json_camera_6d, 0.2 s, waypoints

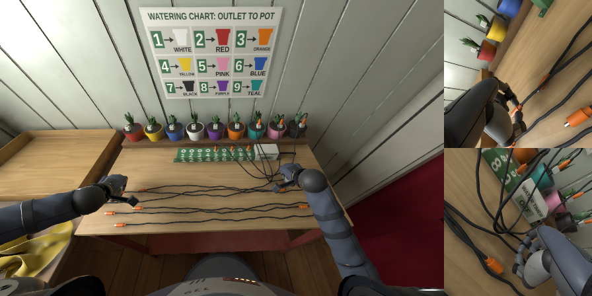R 281 146 651, 24 62 75, -17 -73 66, 0, tips 17 45 106, 18 59 107, 6 45 63, -10 43 56, -22 42 51. L -409 182 601, -34 62 70, 2 75 -66, 2, tips 17 -34 106, 18 -57 108, 7 -45 62, -10 -43 56, -22 -42 51. Base. Head 0 48. Camera 592, 0 -67 -74
{"right": {"position": [0.281, 0.146, 0.651], "rotation": [-0.954, 0.291, 0.070, -0.174, -0.729, 0.662], "gripper": 0.000, "thumb": [0.017, 0.045, 0.106], "index": [0.018, 0.059, 0.107], "middle": [0.006, 0.045, 0.063], "ring": [-0.010, 0.043, 0.056], "little": [-0.022, 0.042, 0.051]}, "left": {"position": [-0.409, 0.182, 0.601], "rotation": [0.939, 0.214, 0.268, 0.016, 0.754, -0.657], "gripper": 0.002, "thumb": [0.017, -0.034, 0.106], "index": [0.018, -0.057, 0.108], "middle": [0.007, -0.045, 0.062], "ring": [-0.010, -0.043, 0.056], "little": [-0.022, -0.042, 0.051]}, "base": [0.000, 0.000, 0.000], "head": [-0.002, 0.837]}

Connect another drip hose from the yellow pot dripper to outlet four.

{"right": {"position": [0.281, 0.150, 0.658], "rotation": [-0.953, 0.296, 0.063, -0.183, -0.729, 0.659], "gripper": 0.000, "thumb": [0.019, 0.051, 0.101], "index": [0.020, 0.051, 0.103], "middle": [0.006, 0.045, 0.063], "ring": [-0.010, 0.043, 0.057], "little": [-0.021, 0.041, 0.051]}, "left": {"position": [-0.409, 0.182, 0.601], "rotation": [0.939, 0.214, 0.268, 0.016, 0.754, -0.657], "gripper": 0.000, "thumb": [0.018, -0.039, 0.104], "index": [0.019, -0.053, 0.106], "middle": [0.007, -0.045, 0.062], "ring": [-0.011, -0.042, 0.056], "little": [-0.021, -0.041, 0.051]}, "base": [0.000, 0.000, 0.000], "head": [-0.001, 0.837]}
